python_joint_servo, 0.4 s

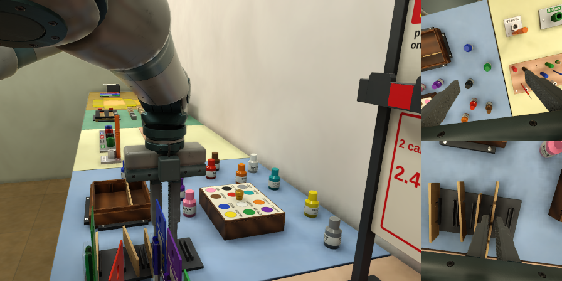R joints 110 38 -118 118 -83 70 -20, 530 -185 41, 0 0 -100, 100 8 0, 14. L joints 116 53 -91 110 -68 103 -121, 523 296 259, 0 0 -100, 0 100 0, 128. Torso joints 613. Base. Camera 476 -702 353, 24 94 -25, 97 -24 3
right.servo_j([1.919, 0.668, -2.054, 2.054, -1.444, 1.216, -0.354])
right.gripper.move(0.014)
left.servo_j([2.025, 0.920, -1.587, 1.916, -1.190, 1.796, -2.104])
left.gripper.move(0.128)
torso.move(0.613)
base.move(0.000, 0.000, 0.000)

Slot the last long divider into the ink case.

right.servo_j([1.906, 0.666, -2.063, 2.054, -1.461, 1.204, -0.348])
